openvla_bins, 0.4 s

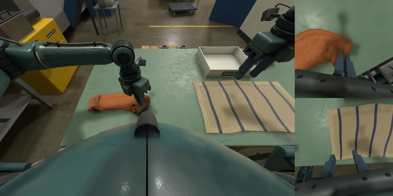R 317 -77 355, 0 57 82, 98 -14 10, 45. L -28 15 466, 19 68 70, 77 34 -54, 5. Base. Head 0 54. Camera 1263, 0 -58 -81

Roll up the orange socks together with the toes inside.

128 128 128 128 128 128 105 107 114 148 82 165 52 0 128 128 128 128 128
